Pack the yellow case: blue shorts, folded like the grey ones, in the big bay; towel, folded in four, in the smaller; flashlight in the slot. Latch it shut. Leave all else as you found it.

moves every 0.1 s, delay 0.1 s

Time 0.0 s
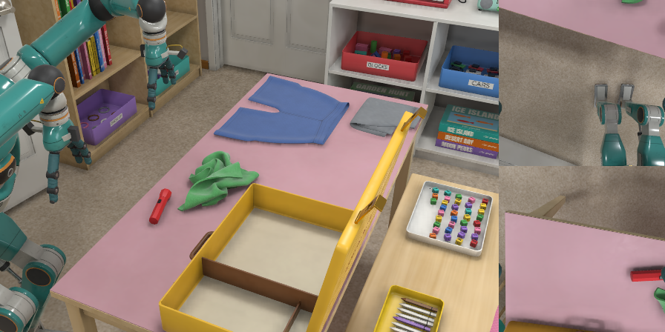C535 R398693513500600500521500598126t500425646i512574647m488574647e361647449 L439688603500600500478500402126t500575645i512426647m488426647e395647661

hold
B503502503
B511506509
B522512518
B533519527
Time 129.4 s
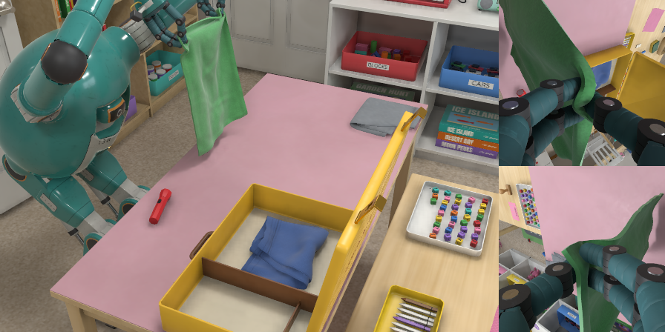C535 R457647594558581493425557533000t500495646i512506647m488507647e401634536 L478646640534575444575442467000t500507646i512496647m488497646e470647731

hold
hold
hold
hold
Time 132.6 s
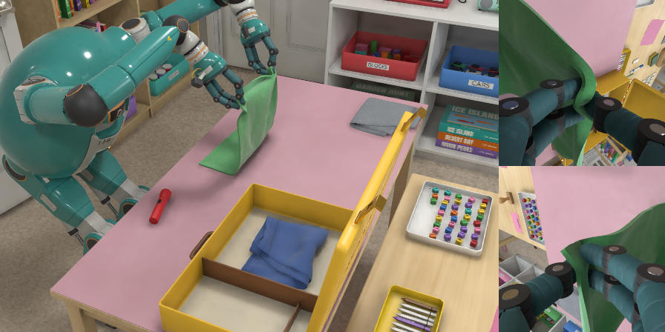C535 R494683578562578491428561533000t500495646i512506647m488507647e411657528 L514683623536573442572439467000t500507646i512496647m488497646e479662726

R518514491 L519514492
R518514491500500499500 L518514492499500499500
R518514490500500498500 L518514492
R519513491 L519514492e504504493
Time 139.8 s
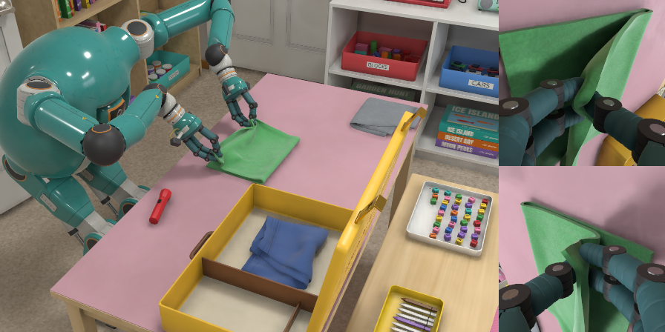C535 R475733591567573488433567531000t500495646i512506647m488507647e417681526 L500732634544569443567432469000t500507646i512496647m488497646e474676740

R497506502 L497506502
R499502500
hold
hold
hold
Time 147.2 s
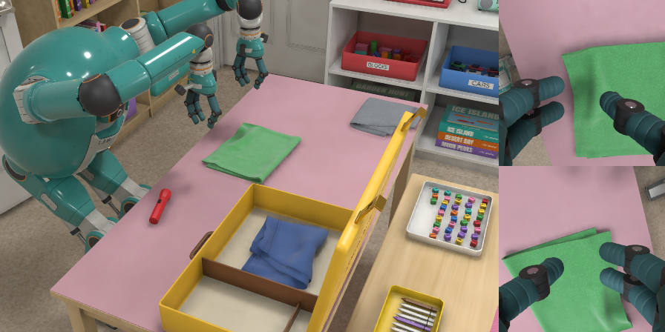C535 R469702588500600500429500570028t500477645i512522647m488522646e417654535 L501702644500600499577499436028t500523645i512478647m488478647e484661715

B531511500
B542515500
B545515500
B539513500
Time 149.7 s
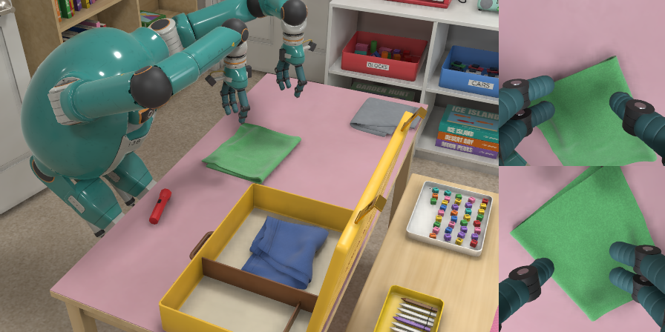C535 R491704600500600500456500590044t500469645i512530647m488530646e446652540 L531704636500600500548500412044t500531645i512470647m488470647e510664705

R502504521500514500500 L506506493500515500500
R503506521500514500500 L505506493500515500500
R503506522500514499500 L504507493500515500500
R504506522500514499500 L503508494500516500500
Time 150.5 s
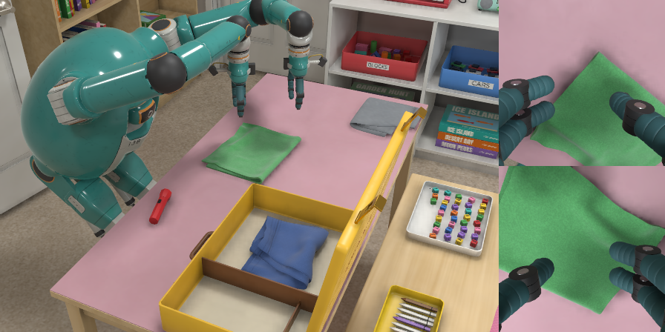C535 R493709618500600500497500600044t500469645i512530647m488530646e453651555 L535710630500600500505500400044t500531645i512470647m488470647e512668699

R506510521500514499500 L499510495500515500500
R507514521501513499500 L498513496500514500500
R508517520500513500500 L497517497500513500500
R509520520500513500500 L497518497499513500500
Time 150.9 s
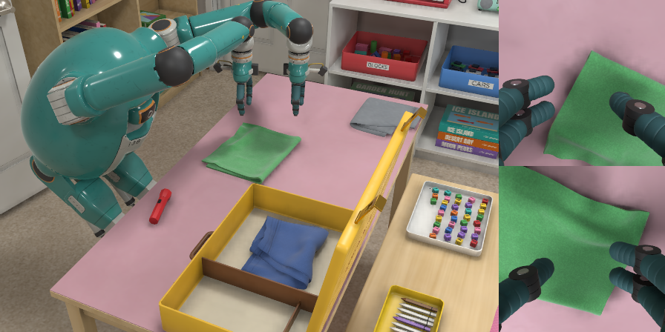C535 R495714628500600500517500599044t500469645i512530647m488530646e456651564 L535715628500600500483500402044t500531645i512470647m488470647e513670698

R509521519500513499500 L496519497499513500500
R509522518501512499500 L496519498500512500500
R509522517501510500500e507510519 L496519498500511500500
R509520515500510500500 L496518498500510500500
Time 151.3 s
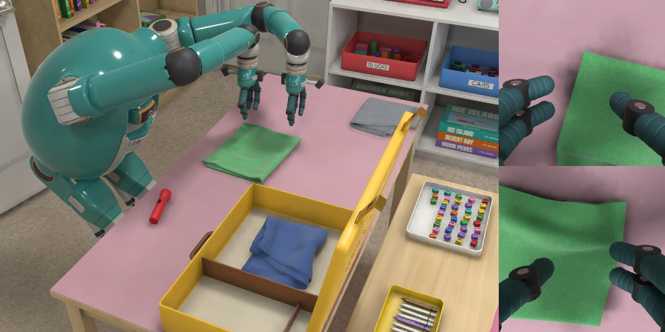C535 R500724637500600500537500593044t500469645i512530647m488530646e461657575 L533724626500600500463500407044t500531645i512470647m488470647e513674698

R509517514500509499500 L497516499500508500500
R505511508 L498510499500505500500
hold
R500500500500500500500
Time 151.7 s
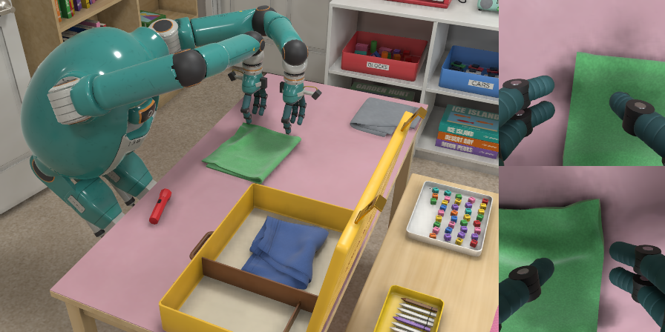C535 R502730642500600500546500589044t500469645i512530647m488530646e462660579 L532729626500600500454500411044t500531645i512470647m488470647e514676698

hold
R500500500
hold
hold
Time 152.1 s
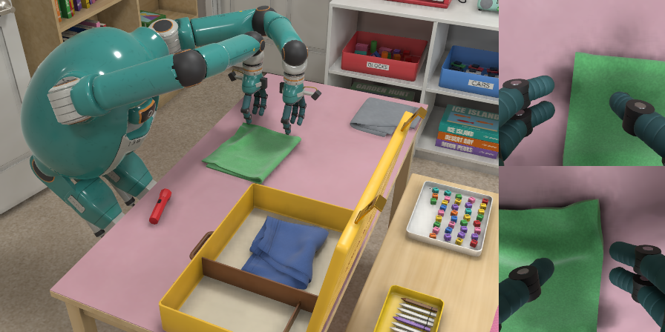C535 R502730642500600500546500589044t500469645i512530647m488530646e462660579 L532729626500600500453500412044t500531645i512470647m488470647e514676698

L499500500
L499500501
hold
hold
hold
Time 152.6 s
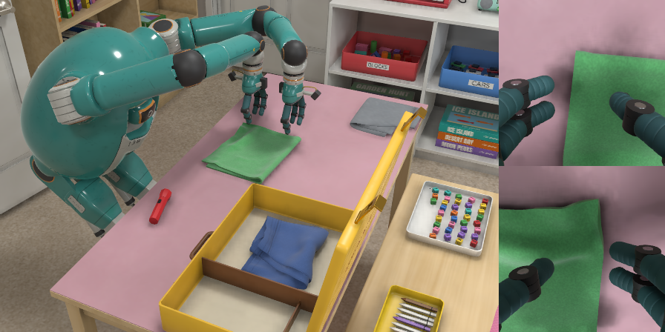C535 R502730642500600500546500589044t500469645i512530647m488530646e462660579 L532729626500600500453500411044t500531645i512470647m488470647e514676698

R500504500 L500503499
R500508500500501500500 L500507498499500500500
R500511501499501501500 L499511497
R501512501 L499512497499501501500
R501512500499501501500 L499512497499501501500
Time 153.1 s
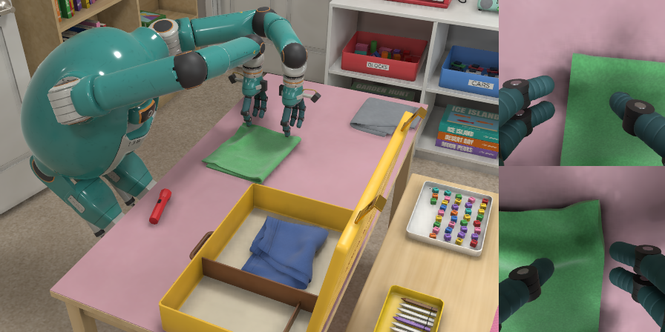C535 R502733642500600499547501588044t500469645i512530647m488530646e462661580 L531732625500600499454499411044t500531645i512470647m488470647e514678698

R500512500 L499512497
R500511501499500500500 L499511497499501500500
R500510501499500500500 L499509498
L500506499499500500500
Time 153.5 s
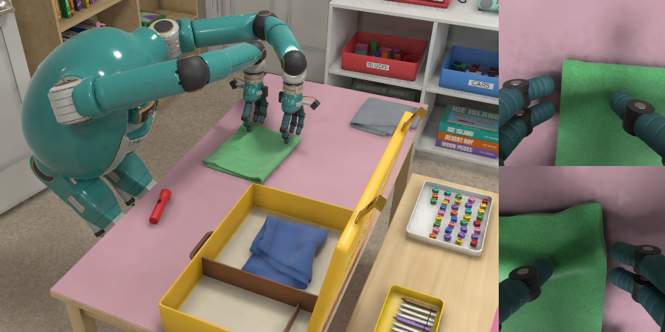C535 R503738642499600498548503588044t500469645i512530647m488530646e463665581 L531738624499600498452497412044t500531645i512470647m488470647e514681698

hold
R500500500
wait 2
R500501500 L500501500
R500503500 L500503500
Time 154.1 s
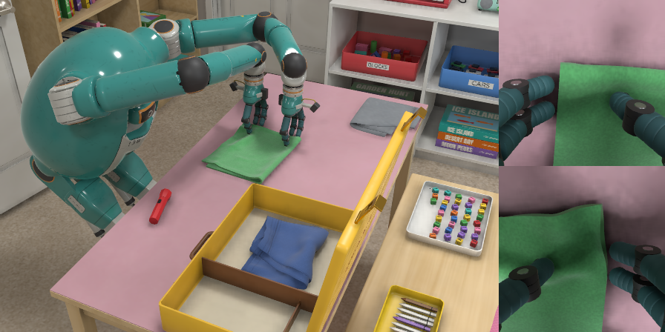C535 R503739642499600498548503588044t500469645i512530647m488530646e464666581 L531739624499600497452497412044t500531645i512470647m488470647e514681698

R500504500 L500504500
R500503500 L500503500
R500503500 L500503500
R500504500 L500503500
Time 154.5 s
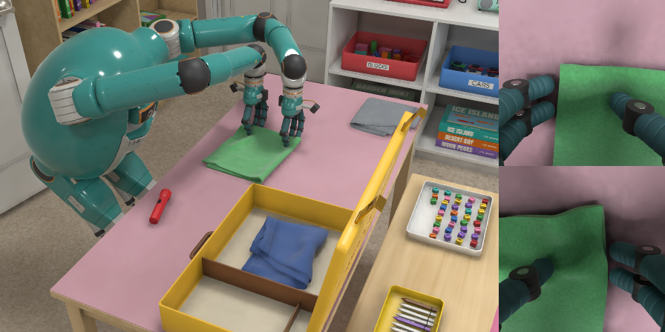C535 R503740642499600498548503588044t500469645i512530647m488530646e464666581 L531740624499600497452497412043t500531645i512470647m488470647e514682698

R500504500 L500503500
R500504500
L500503501t500501501
hold
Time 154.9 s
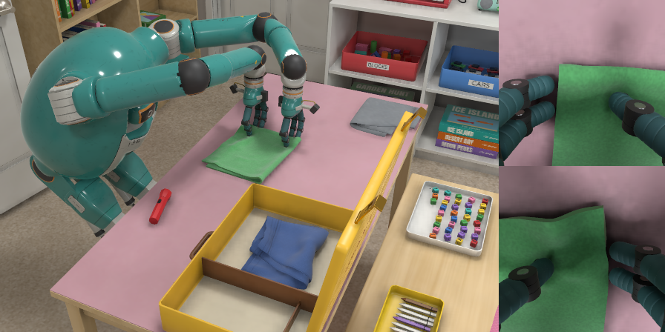C535 R503741642499600497548503588044t500469645i512530647m488530646e464667582 L531740624499600497452496412043t500530645i512470647m488470647e514682698

Rt500500501 Lt500502501
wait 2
R501503500499500501500 L500504500499500501500
R501504500498500502500 L500504500497501503500
R500503500497500502500 L500504501497501503500
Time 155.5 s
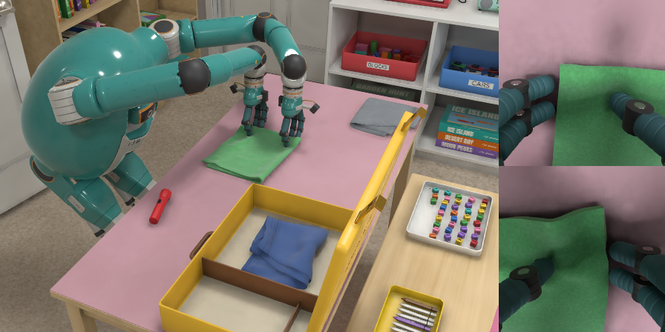C535 R503741642498600496548504588044t500469646i512530647m488530646e464667582 L531740624498600496452495412043t500530645i512470647m488470647e514682699

L500504500
R500504499
Lm500499500
Li500499500
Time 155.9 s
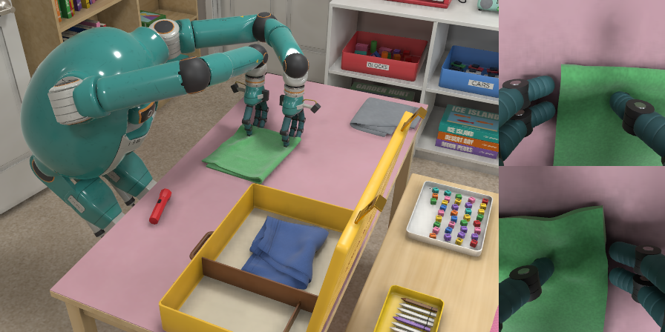C535 R503741642496600494548507588044t500469646i512530646m488530646e464667584 L531740624496600493452492413044t500531646i512470646m488471646e514682700

Ri500501501
hold
Lt500501500i500499501
Lm500499501
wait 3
Rt500506499i500496500m500495500 Lt500495500i500505500m500505500
hold
Ri500495500 Lt500495500
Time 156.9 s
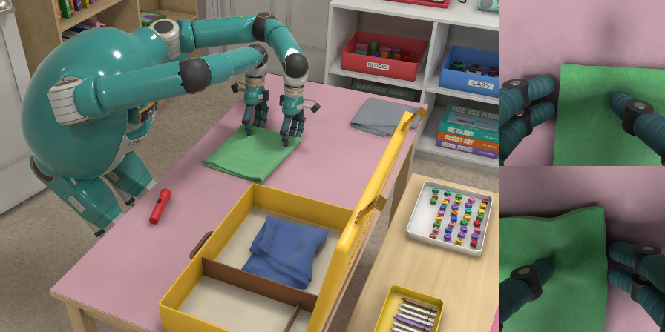C535 R503741642497600494548507588041t500471646i512529646m488528646e464667584 L531740624496600493452492413041t500530646i512471647m488471647e514682700

Rt500505500m500496500 Lt500495500i500505500m500505500
Ri500495500m500496500 Lt500495500i500505500m500505500
R500505499t500504500m500496500 Lt500494500i500505500m500505500
Rt500505500i500496500m500496500 Lt500494500i500505500m500505500
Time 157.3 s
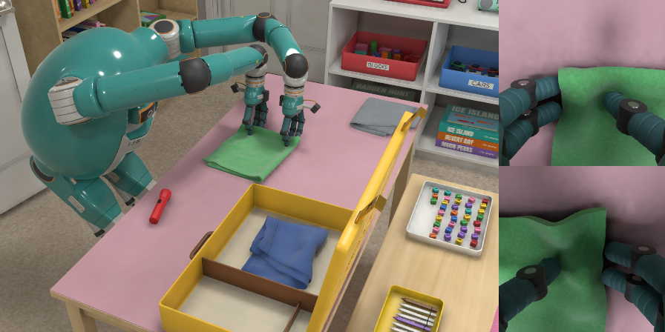C535 R503742642496600494548507587032t500475645i512525646m488522646e464667584 L531740623496600493452492413030t500525646i512477646m488477646e514683700

R500504499i500496500m500496500 Lt500494500i500505500m500505500
R500504500500500500500t500505500i500496500m500496500 L501505501t500497499i500505500m500505500
R500504500t500499500i500496500m500496500 Lt500500499i500505500m500505500
Ri500496500m500496500 Li500505500m500505500
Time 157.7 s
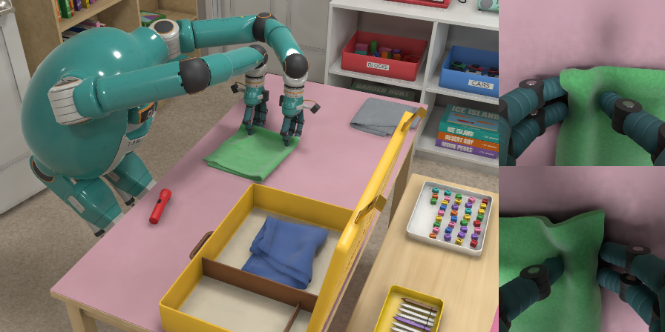C535 R502742642496600494548507587025t500477646i512521646m488518646e464667584 L531740623496600492452491413022t500522645i512483646m488483647e514683700

Ri500496500m500496500 Li500505500m500505500
Ri500496500m500495500 Lt500501500i500505500m500505500
Ri500496500m500495500 Li500505500m500505500
Ri500496500m500495500 Li500505500m500505500
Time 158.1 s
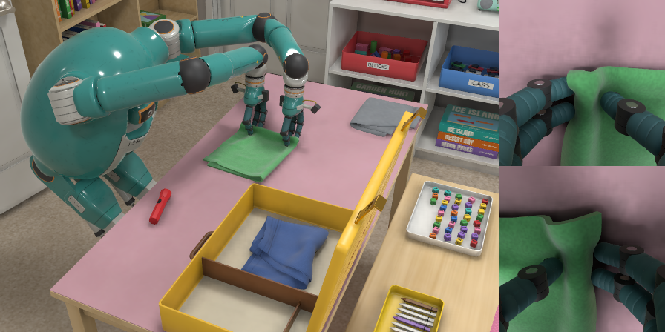C535 R503742642497600494548507587023t500476645i512517646m488514647e464667584 L531740623496600492452491413019t500524645i512488646m488488647e514683700

R500504500i500496500m500495500 Li500505500m500505500
Ri500496500m500495500 Lt500501501i500505500m500505500
Ri500496500m500495500 Li500505500m500505500
Ri500496501m500495500 Li500505500m500505500
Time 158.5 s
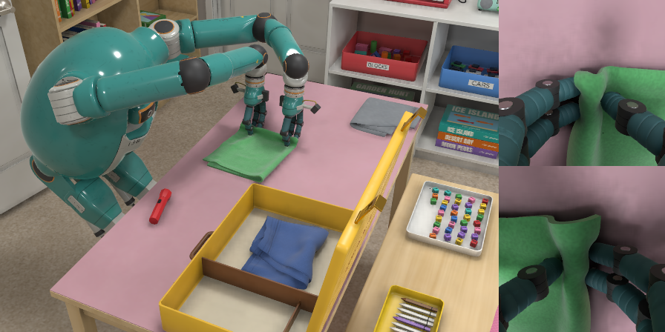C535 R503742642497600494548507587018t500476645i512513646m488509647e464667584 L531740623496600492452491413014t500524645i512493647m488493647e514683700

Ri500496500m500494499 L500505501i500505500m500506500
Ri500495500m500494499 Lt500495499i500504498m500505498
Ri500495500m500494500 Lt500480493i500514492m500514492
Ri500495500 L500504500t500468485i500522486m500522486
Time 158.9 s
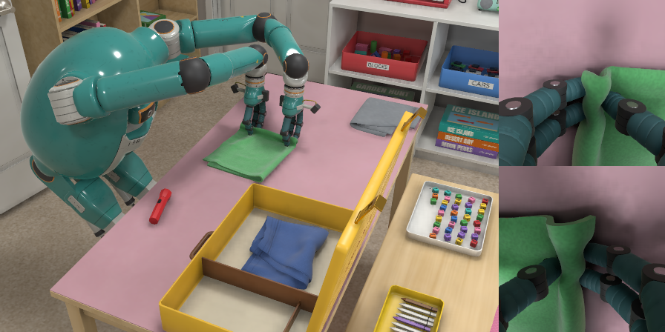C535 R503742642497600494548507587013t500476645i512508647m488504647e464668584 L531740623496600492452491413008t500524645i512498646m488498646e514683700

Ri500495500 L501504501t500467483i500523486m500523485
Ri500494500
Rt500506499i500495498m500493497 L501504501
Rt500520493i500486492m500483491
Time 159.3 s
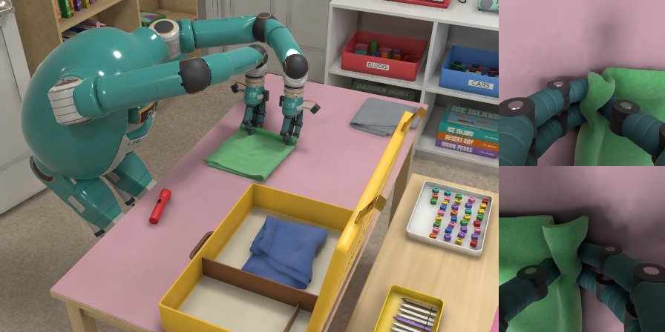C535 R503742642497600494548507587010t500475645i512503647m488502648e464667584 L531740623495600492452491413001t500519643i512502644m488500645e514683700

Rt500532485i500478485m500475484 L501505501
Rt500533483i500477485m500474482
hold
Rm500475483
R500504500 L501504501
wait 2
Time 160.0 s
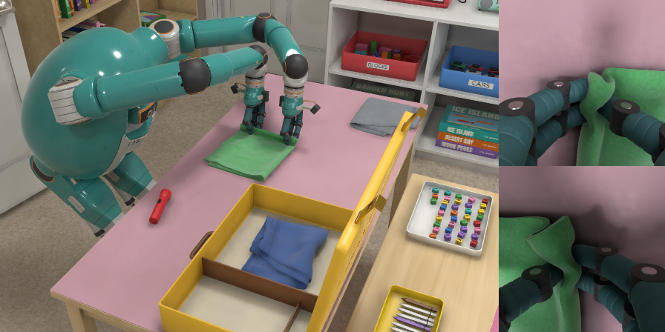C535 R503742642497600493548507587002t500480644i512499644m488499646e464668584 L531741623496600492452491413001t500519643i512502644m488500645e514683700

L501505501
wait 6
R500505501 L501504501
R500504501
L501505501
hold
hold
hold
hold
L501504501
hold
hold
R500499500 L501499500
R499494499 L500494500
R499490498 L499490498501499500500
R498487498501500500500 L499487497
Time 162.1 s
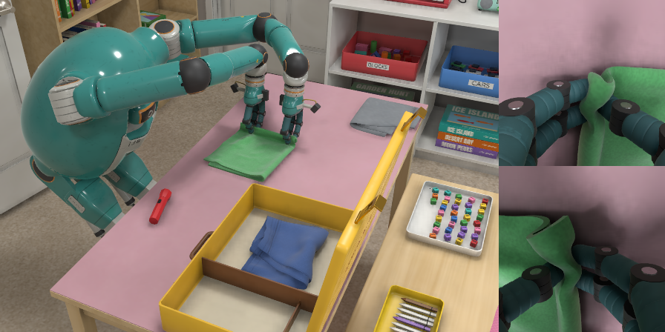C535 R502740641496600494548507588002t500480644i512499644m488499646e464667584 L531739623495600493452492413000t500518643i512502644m488500645e514682700

R497486496 L498486495501500499500
R497486495502500499500 L497486494502500499500
R496486493503500499500 L496486492503500499500
R495486491504500498500 L496486491504500498500
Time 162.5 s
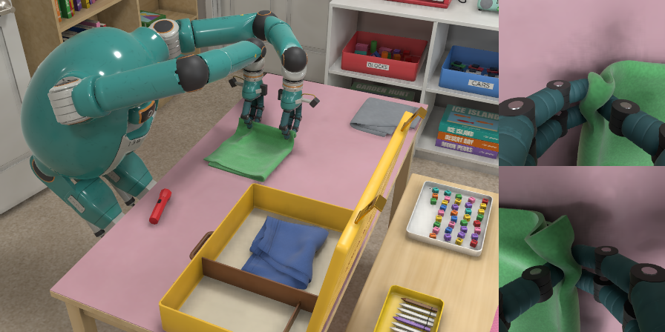C535 R501734639498600497548504588002t500480643i512499644m488499646e463663578 L529732621497600496452495412000t500518643i512501644m488500645e514679696

R493486490504500498500 L494486489504500497500
R492487489504500498500 L494487488504500497500
R492488487504500498500e492489476 L493488487505499498500
R492489486505500498500e491491474 L493488486505499497500
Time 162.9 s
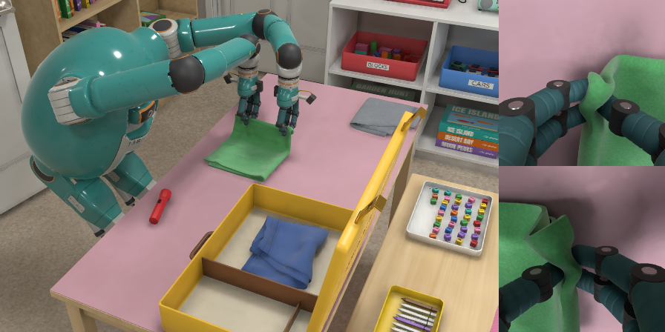C535 R499729635501600502548498588002t500480643i512499645m488499646e461660571 L527727617500600501452501412000t500518643i512501644m488500645e514676691

R491490485505500498500e489491472 L492489484505500497500
R490491484505500497500e489493472 L491491484505500497500
R490492484505500497500 L491492483505500497500m500523486
R489494483505500498500 L491494482506500497500
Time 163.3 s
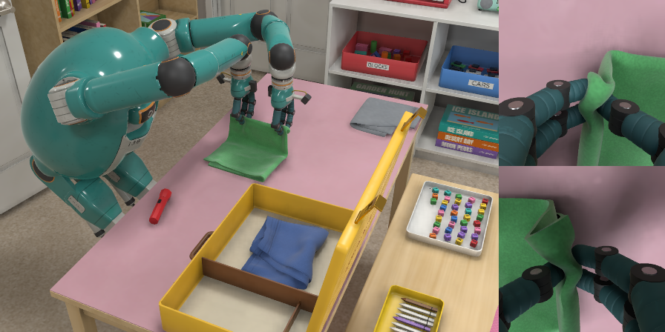C535 R495724628506599510547488587002t500480643i512500645m488499646e455656556 L523722610504599510453511413000t500518643i512501645m488500645e513672678

R489496482506500498500 L490496481506500497500
R489498482506500498500 L490498481505500497500e492491474
R489500482505500498500 L490499482505500496500i500522486e490487472
R489501483505500497500 L491500482505500496500e489489472
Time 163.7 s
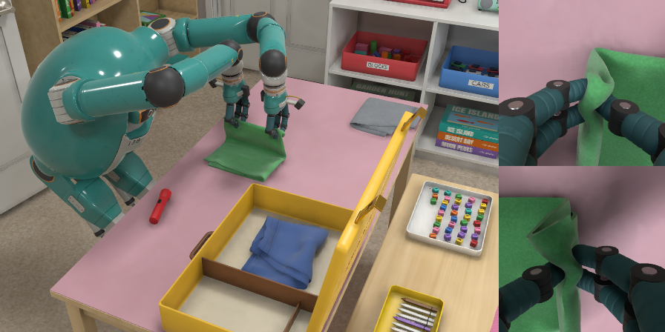C535 R491722621509598517547481586002t500481643i512500645m488500646e451656546 L519721603508598517453519414000t500518643i512501645m488499645e511670669

R489504483506500497500 L491503482506500497500e487490472
R490503483506500497500 L491503482506500497500e485488472
R489507484505500498500 L491506483505500496500
R490509485505500498500 L492509485505500496500
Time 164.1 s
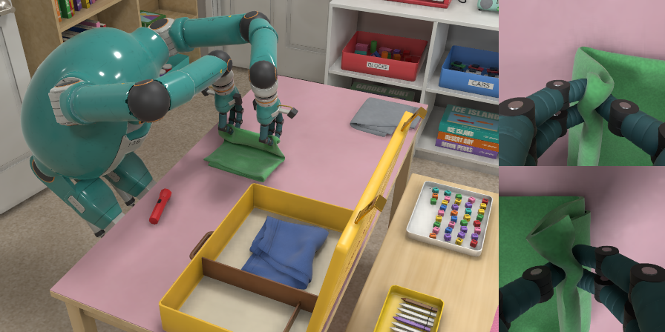C535 R486724613514596526546471584002t500481643i512500645m488500646e442659532 L514723595514596526454530416000t500517643i512501645m488499645e504665654

R492511487506500497500t500529485 L494511486505500497500m500524485e487502475
R492512488506500497500 L494512487506499497500e484499474
R493513490505500498500 L495512489505499497500e486501478
R495514493505500498500 L497513492505500497500
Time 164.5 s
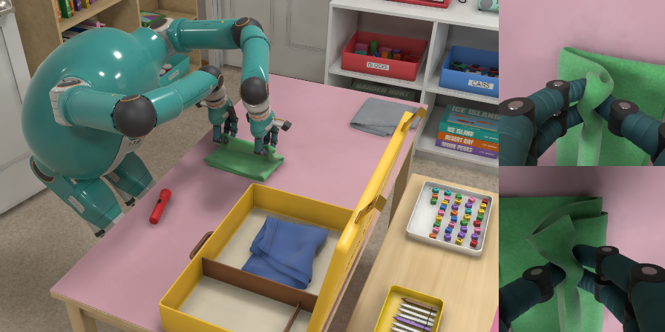C535 R484728607518592534544462581002t500481643i512500645m488500647e435663524 L511727590517592534456538419000t500517643i512501645m488499646e498666644

R496515495505500498500 L498514494505500497500
R497515496505500498500 L499514496504500497500
R497514497504500498500 L500514497504500497500
R498513499504500498500e495507495 L500513498504500497500
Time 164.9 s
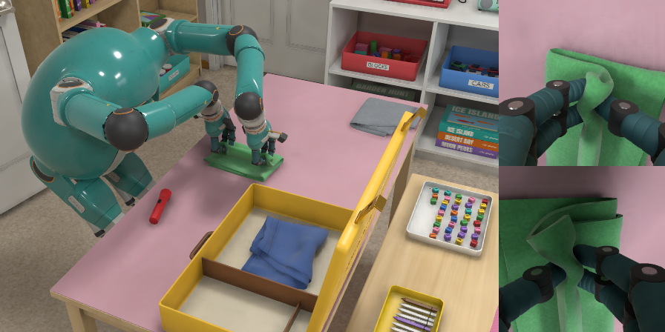C535 R483734606521590539543456579002t500481643i512500645m488500647e432667520 L511732588520590540457545421000t500517643i512501645m488499646e495669639

R499509500
hold
L502501500
L502501500
R499501500t500528486i500478486m500474483 Lt500472485i500522486m500524485
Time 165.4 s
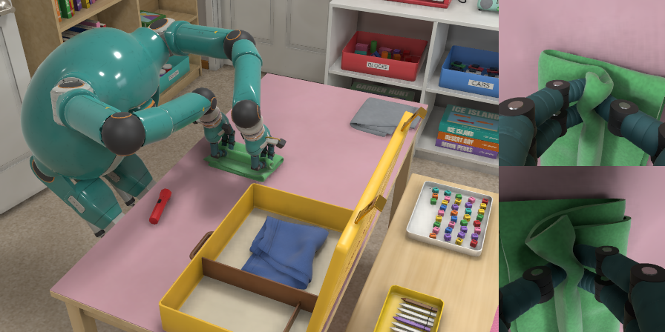C535 R483736605522588542542453577002t500482643i512500645m488500647e431669518 L510735587522588542458548423000t500517643i512501645m488499646e494671636

R499500500499500501500t500520492i500489492m500486490 L502499500498500500500t500480491i500511492m500513491
R499499501498500501500t500504499i500510499m500509498 L502498500497501501500t500497499i500490499m500491499
R500499501497500502500t500492503i500524501m500523500 L502498500496501502500t500510503i500475502m500476501
R499499500496500502500t500488503i500525501m500525500 L501498500496500502500t500513503i500474502m500476501
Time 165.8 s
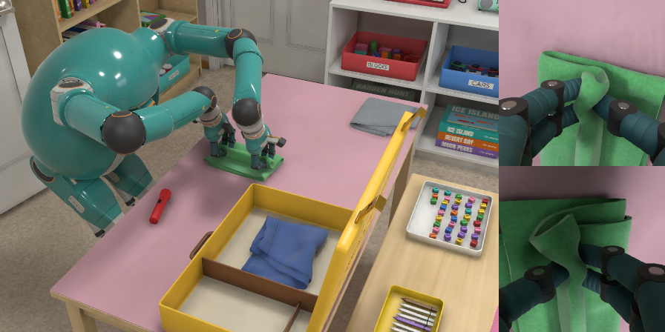C535 R482735605522589540542455578007t500483642i512507645m488507646e431669519 L510734587522589540457545422006t500516643i512494645m488493646e495670637

R500498499494500503500t500487503i500521501m500522500 L499498499495500503500t500514503i500479501m500479500
R500497498494501503500t500494501i500509500m500510500 L498498498494500503500t500506501i500491500m500491500
R500498498494501503500t500499500i500501500m500502500 L499499498494500503500t500501500i500498500m500498500
R499500498495500503500m500498500 L499500498495500503500i500501500m500502500
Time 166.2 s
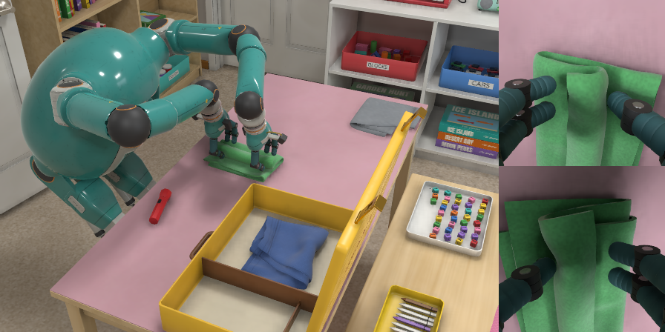C535 R482735605518593533545463581042t500470646i512529646m488529646e434666521 L510733587519593533456538419041t500530646i512472647m488471646e497669641

R499500497495500503500 L499501498495500504500
R498500497494500503500t500501500 L498501497494500504500t500499500
R498500496494500504500 L498500496494500503500
R497500495494500504500 L497500495494500503500
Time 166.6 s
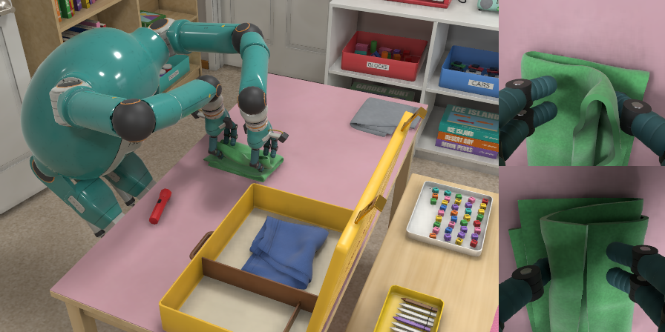C535 R481735603514596525546472584039t500471645i512527646m488527646e436664524 L509734585514596525454528416039t500529646i512472647m488473646e500669644

R497501494493500504500 L497501494493500504500
R496501493493500504500 L496502493493500504500
R496501492493500504500 L495502492493500504500
R495501490493500504500 L495502491493500504500
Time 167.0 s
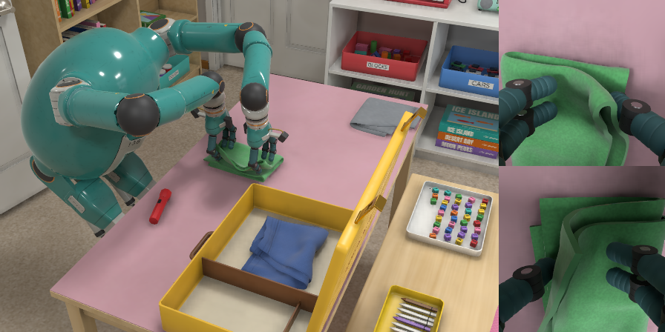C535 R479735600508598516547483586038t500472645i512527646m488527646e438662527 L508734582509598515453518414039t500528646i512472647m488473646e502670647

R493502488492500504500 L494502488493500505500
R492503487492500504500e501493504 L492503486492500505500
R491502485494500504500e497493500 L491502484493500503500
R491501483495500503500 L491501483495500502500
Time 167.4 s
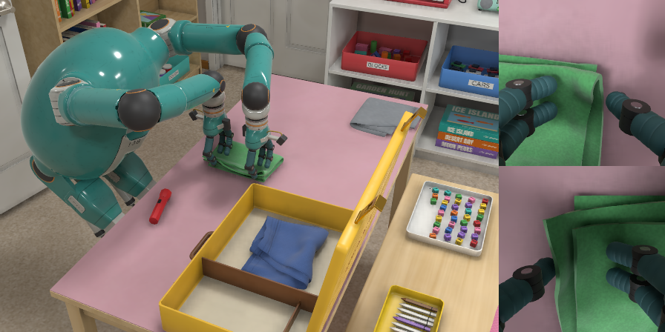C535 R476736595502600504548495588038t500472645i512527646m488527646e439660528 L505735577502600504452505412039t500528646i512472647m488473646e503672649

R490501482 L490501481497500502500
R490500482498500501500 L490500483
R492497487 L493496488499500500500
R496493494 L496492494499500500500
